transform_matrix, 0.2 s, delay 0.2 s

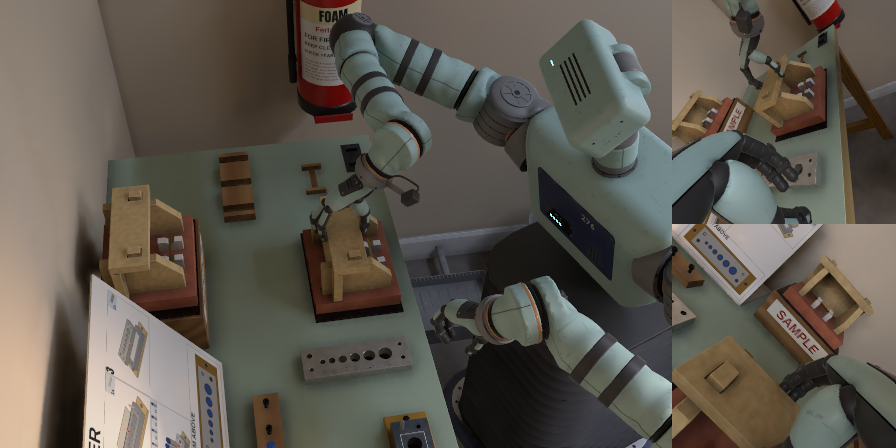R 478 -191 954, -1 2 -100, 94 -34 -1, 54, tips 12 5 105, 20 72 106, 5 72 105. L 441 99 972, 0 0 -100, -36 93 0, 23, tips 12 -21 104, 20 -57 105, 6 -58 105. Base. Camera 920 587 1931, -33 -60 -73, -88 48 1
right matrix: 0.338 0.941 -0.006 0.478 0.941 -0.338 0.021 -0.191 0.018 -0.012 -1.000 0.954; gripper: 0.054; thumb: 0.012 0.005 0.105; index: 0.020 0.072 0.106; middle: 0.005 0.072 0.105
left matrix: -0.934 -0.358 0.000 0.441 -0.358 0.934 -0.003 0.099 0.001 -0.003 -1.000 0.972; gripper: 0.023; thumb: 0.012 -0.021 0.104; index: 0.020 -0.057 0.105; middle: 0.006 -0.058 0.105
base: 0.000 0.000 0.000

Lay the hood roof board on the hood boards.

right matrix: 0.338 0.941 0.001 0.478 0.941 -0.338 0.017 -0.191 0.016 -0.005 -1.000 0.953; gripper: 0.060; thumb: 0.013 0.002 0.104; index: 0.020 0.074 0.105; middle: 0.006 0.075 0.105
left matrix: -0.934 -0.358 0.000 0.441 -0.358 0.934 -0.002 0.099 0.001 -0.002 -1.000 0.972; thumb: 0.013 -0.021 0.104
